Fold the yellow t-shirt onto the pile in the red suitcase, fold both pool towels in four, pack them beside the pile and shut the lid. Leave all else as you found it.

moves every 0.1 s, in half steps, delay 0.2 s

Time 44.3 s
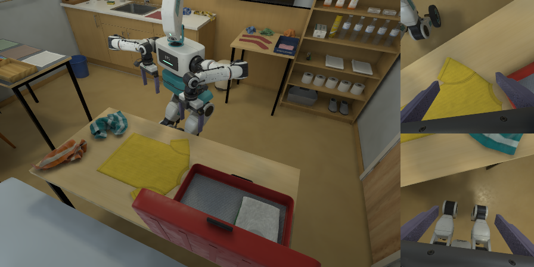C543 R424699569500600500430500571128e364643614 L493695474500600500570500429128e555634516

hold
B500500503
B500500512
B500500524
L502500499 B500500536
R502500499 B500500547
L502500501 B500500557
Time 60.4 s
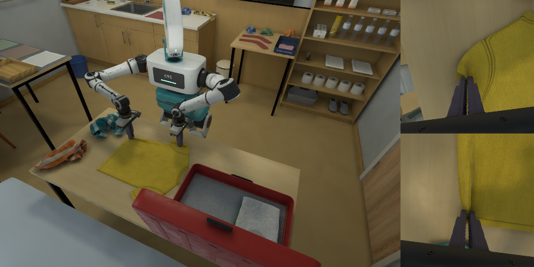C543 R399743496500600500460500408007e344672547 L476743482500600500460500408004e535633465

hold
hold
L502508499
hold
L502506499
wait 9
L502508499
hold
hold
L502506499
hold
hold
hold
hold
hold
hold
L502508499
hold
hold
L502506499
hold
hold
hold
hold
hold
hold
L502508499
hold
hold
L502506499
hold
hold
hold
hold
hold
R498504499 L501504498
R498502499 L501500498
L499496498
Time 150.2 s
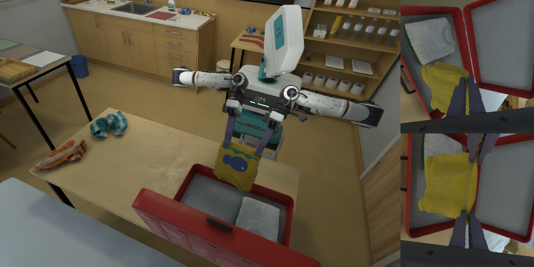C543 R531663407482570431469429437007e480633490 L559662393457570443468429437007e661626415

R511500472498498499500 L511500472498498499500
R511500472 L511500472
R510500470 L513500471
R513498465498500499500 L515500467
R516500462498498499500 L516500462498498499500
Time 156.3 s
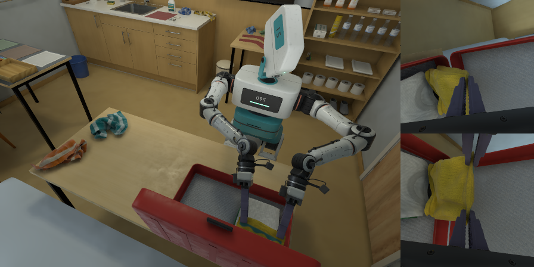C543 R545693342494562422469424443007e514656461 L573693329468565431468424443007e662648407

R518530541510500499500 L520530540508502500500
R517536539510500499500 L518536541508500500500
R518540541510502499500 L518542541510500499500
R518542543510502499500 L518542541510502499500
R519542545510502499500 L521542544510502499500
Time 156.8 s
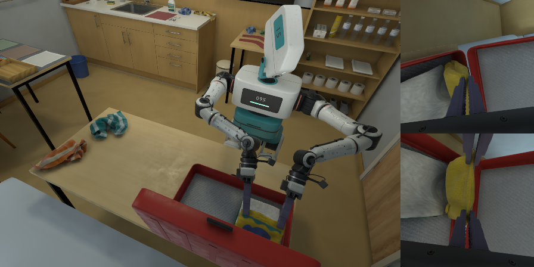C543 R549699352494566425468428438007e508657463 L578700339468569435468428439007e670650409

R519544546510500499500e496506499 L521544546510500499500
R521546546510500499500 L521546546510500499500
R521544544512500499500 L521546544512502497500
R518544543512502499500 L518542543512502497500
R515538539510502499500 L517536539510500499500
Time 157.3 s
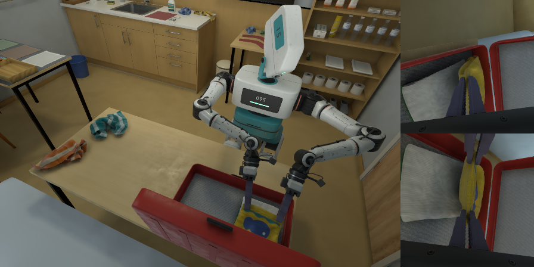C543 R555713366494574433467435432007e506660464 L584713353468575443467434432007e677654412

R515532537510500499500 L516532535508500500500e517502508
R513526532510500499500 L513528532508502500500
R512524528508500500500 L512524528508502498500
R511522526506500500500 L511522526508500498500
R511520524506500498500 L511520524508500498500
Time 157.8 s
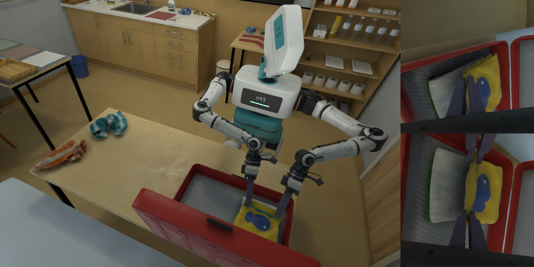C543 R559722375494579440466441426007e505663464 L588722362468580450466441427007e682656414

R510516522508502498500 L510516522508500498500
R507514519508502500500 L508514521506500500500
R507510517506500500500 L507512519506500500500
R507510517506500498500 L508510514506500498500
R506508515506500498500 L508508512505500496500
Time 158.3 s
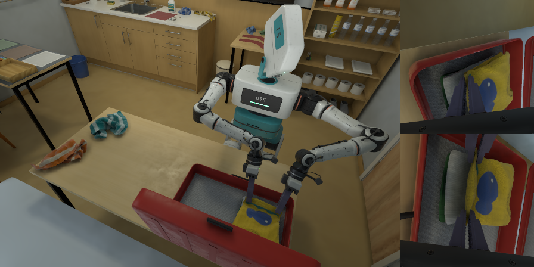C543 R562726381494583445465446423007e506665464 L591727369468583455466445424007e684657415

R506508513506500498500 L506508513506500498500
R506506513506500498500 L506506513506500498500
R505506511 L505506511506500498500
R505504509504500499500 L503506510506500498500
R505504509504500499500 L505506509
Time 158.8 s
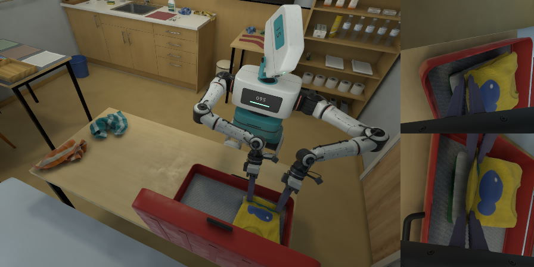C543 R563728385495586449465450421007e506666464 L593728372470586459465450421007e685657415

R505504509504500499500 L505504509504500499500
R503504510504500499500 L505502509
hold
L501502502502500499500
L500502500
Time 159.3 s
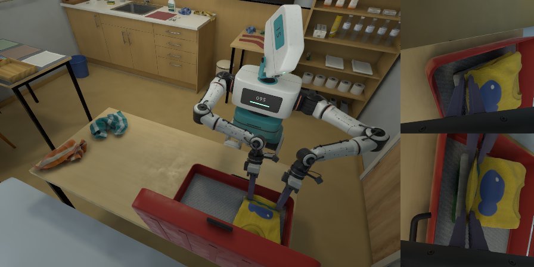C543 R565729387496587451464453419007e506667464 L594729375470587462464453420007e686658416

R500502500
Re500494500
hold
hold
hold
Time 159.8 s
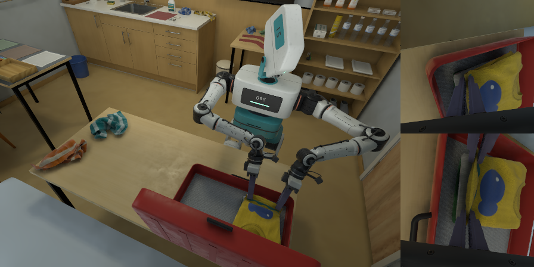C543 R564730387496587451464453419007e506666464 L594730375470588462464453419007e686657416

hold
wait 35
R500500500502500499500
R501500502502500499505 L500500500502500499505
R501500502502500499500 L501500502
R501500502504500499506 L501498502501500498506
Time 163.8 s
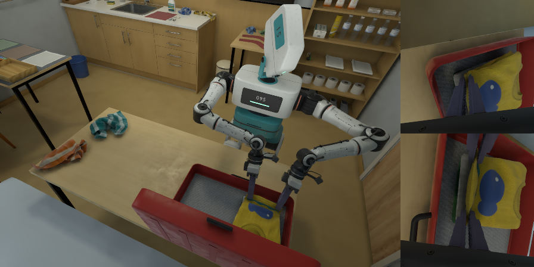C543 R565730387496587452464453419007e506666464 L594730375470588462464453419007e686657416

L501498502
R501498502504500499506 L499498502504502499512
R501498504504500499500 L499498504
R501498504504500499504 L501498504504500499504
R503498503505500496500 L501498504506500498500
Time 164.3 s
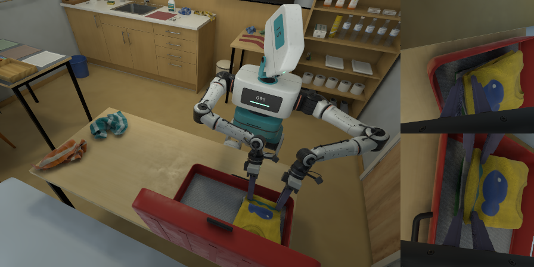C543 R565730388497589454464456418019e506666463 L594729375471589464463455418019e685657415

R504496505507500496500 L502496506510500497500
R502496508512500497500 L504496507511500495500
R505494509513500496503 L505496511511500495503
R505492511513502494500 L505494511513498494500
R506490513513500494500 L506490513513500494500
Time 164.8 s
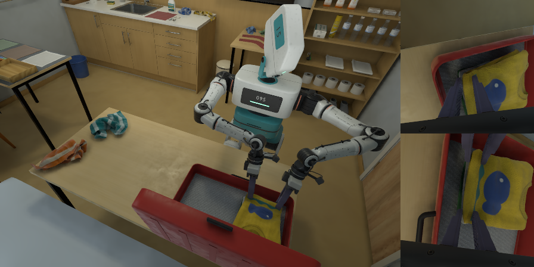C543 R565729389499592460463462415023e507665463 L594729377473592471462462416023e684656415

R505484511509500495500 L504482513511500495500
R503478512508500498504 L505476511508500498504
R503466510 L504466507504500499500
R502456508502500499500 L506458507
R502452506 L504452505502500499500e499476504
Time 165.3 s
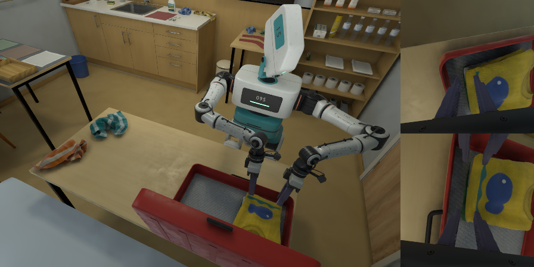C543 R567724393503595470461473412030e508664463 L596724380477595480461473412030e683654414

R502450506502500499505e499470502 L501450504502500499505
R497452505500500500500 L501452504500500500500
R493454504498500501503 L501456502498500501503
R487460506498500501500 L500460500498500501500
R483462507498500501500 L500460500496500501500
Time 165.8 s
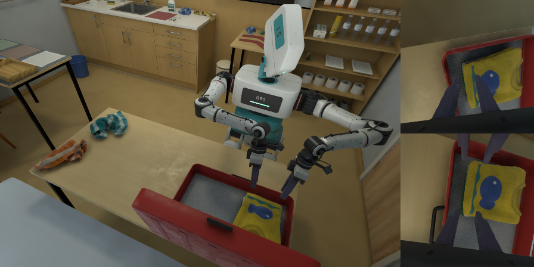C543 R567712394503595470461474412035e508657463 L596712381478596481461473412035e684648415

R483464507496500501500 L500462500
R481466507497500503504 L500466500498500501504
R481470507 L500472500498500501500
R483474507 L499474498
R485476506 L500476500498500501500
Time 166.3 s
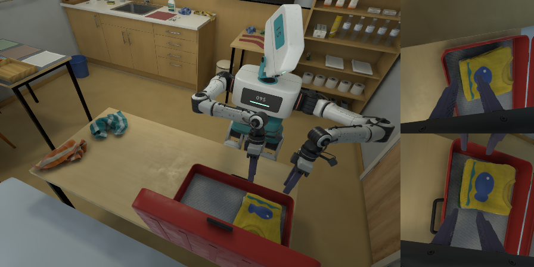C543 R563701396502595468462471412042e504652465 L597701381477595479461471413042e684646416

R485480506498500501500 L500478500
R487480506 L500480500
R488482503498500501503 L500482500498500501503
R492490502 L500490500
L500498500500500500500
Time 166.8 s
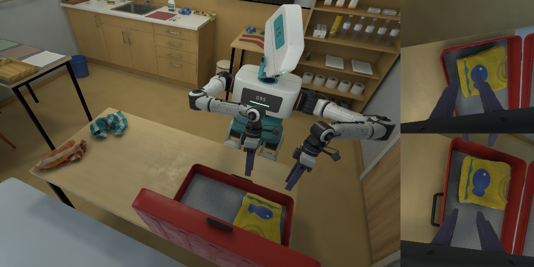C543 R558694398502594466462470413042e501649467 L596694381476594477461469413042e684644417

hold
hold
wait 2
B500500499
B500500494
B500500487
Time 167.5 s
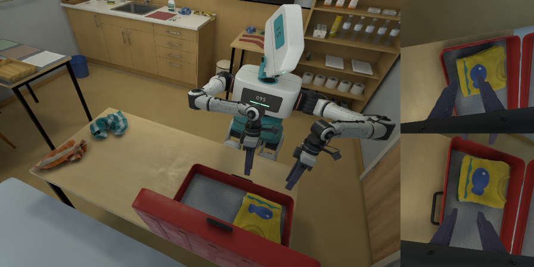C543 R557694398502594466462469413045e500649468 L596694381476594477461469413045e684643417

B500500480
L498500499 B500500473
R498500501 B500500467
L498500501 B500500461
B500500455
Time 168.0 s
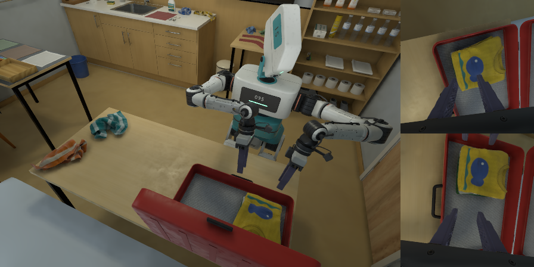C543 R549694401499594466456469416045e497649473 L586694382475594479455469416045e677643412

B500500449
B500500444
R498500501500502500500 B500500439
L498500501 B500500435
B500500431
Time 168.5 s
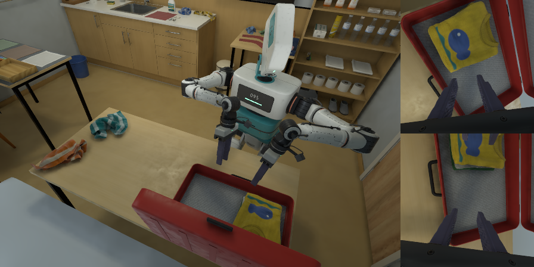C543 R527694413493594467440469426045e491649492 L560694386471594484440469426045e657643399

B500500427
B500500424
B500500421
B500500419
B500500418
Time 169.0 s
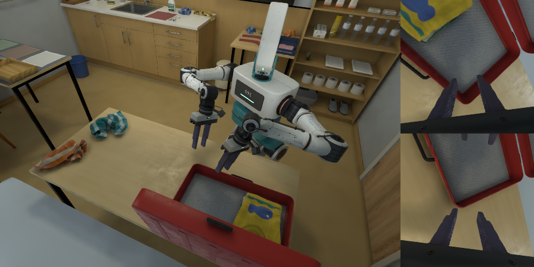C543 R500694436484594470422469445045e487649522 L525694402468594492422469445045e622643388

B500500418
B500500417
B500500417
B500500418
B500500419
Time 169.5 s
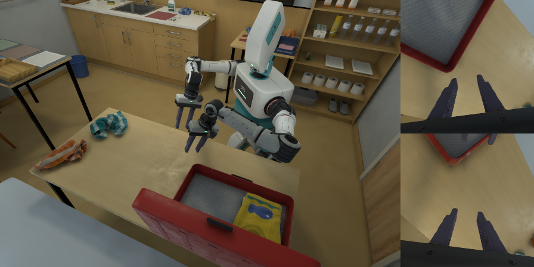C543 R481694467476594476410469470045e493649556 L495694427467594502410469470045e580643387

B500500421
B500500423
B500500427
B500500430
B500500434
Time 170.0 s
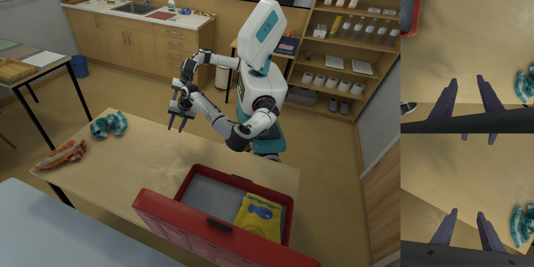C543 R470694509469594485405469501045e509649586 L470694466470594513405469501045e540643398

B500500438
B500500443
B500500449
B500500454
L499500498 B500500460
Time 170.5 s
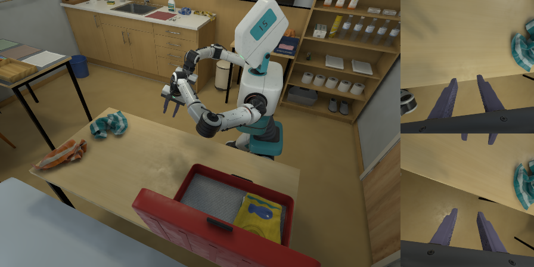C543 R471694539467594493408469524045e528649606 L461694498473594520408469524045e512643416

R499500498 B500500466
B500500473
B500500479
L501500498 B500500486
R499500498 B500500493
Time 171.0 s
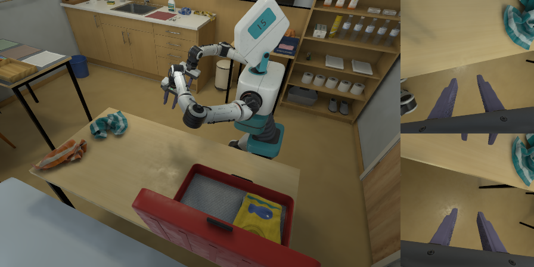C543 R475694556466594497412469536045e542649615 L459694517476594523412469536045e498643430

B502500498
B507500500
L498500501 B516500500
B525500500
B533500500
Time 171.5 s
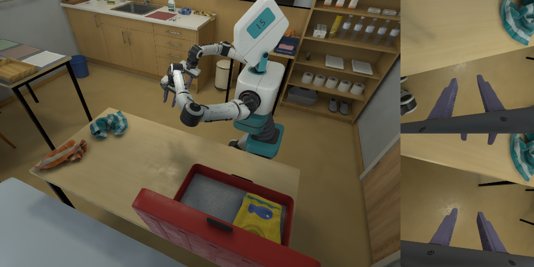C543 R474694558466594498413469538045e543649616 L458693519476594524413469538045e494643433

B539500499
R500500500 B546500499
B552500499
B558500500
B562500500
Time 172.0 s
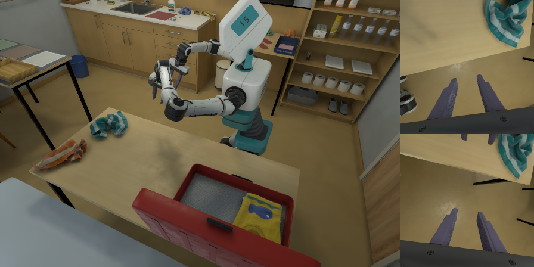C543 R455693568466594498413469538045e526649624 L438693529476594524413469538045e477643441

B565500500
B567500499
B569500499
B569500499
B569500500
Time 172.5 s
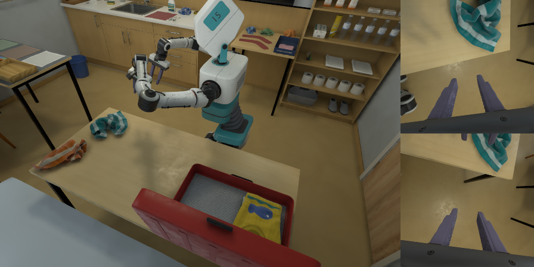C543 R423694583466594498413469538045e495649639 L406694544477594524413469538045e446643455

R500500500500498500500 B567500500
B565500499
B561500499
B557500500
B552500500
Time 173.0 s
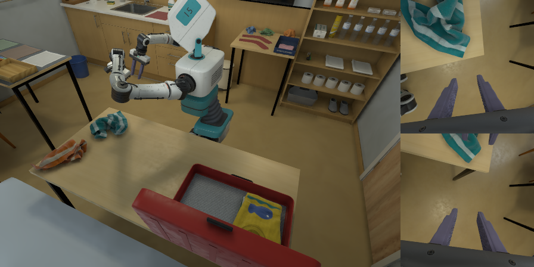C543 R392694598466594498413469538045e461649655 L375694559477594524413469538045e411643472

B546500499
B538500499
B531500500
B524500500
B516500500
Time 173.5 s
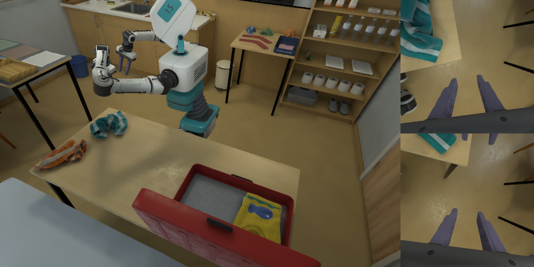C543 R366694611466594498413470538045e437649667 L349694572477594524413469538045e387643484

B507500500
B501500503
B499500510
B500500520
L499500498 B501500530
